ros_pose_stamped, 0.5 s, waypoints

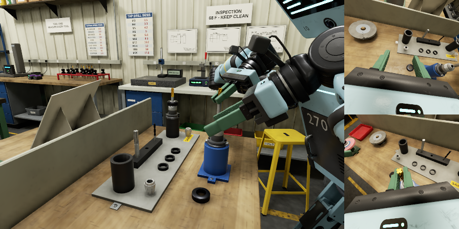R 449 -31 258, 76 28 -59, 35 -94 0, 11. L 506 210 263, 74 -34 -58, -43 -90 0, 62. Camera 598 583 393, -1 -96 -29, -100 2 0
right_pose: {position: {x: 0.4488, y: -0.0314, z: 0.2580}, orientation: {x: -0.876, y: -0.159, z: -0.448, w: 0.081}}
right_gripper: {position: 0.0109}
left_pose: {position: {x: 0.5058, y: 0.2100, z: 0.2628}, orientation: {x: 0.868, y: -0.195, z: 0.446, w: 0.098}}
left_gripper: {position: 0.0620}

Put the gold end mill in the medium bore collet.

right_pose: {position: {x: 0.4493, y: -0.0316, z: 0.2214}, orientation: {x: -0.876, y: -0.159, z: -0.448, w: 0.081}}
right_gripper: {position: 0.0001}
left_pose: {position: {x: 0.5059, y: 0.2099, z: 0.2626}, orientation: {x: 0.868, y: -0.195, z: 0.446, w: 0.098}}
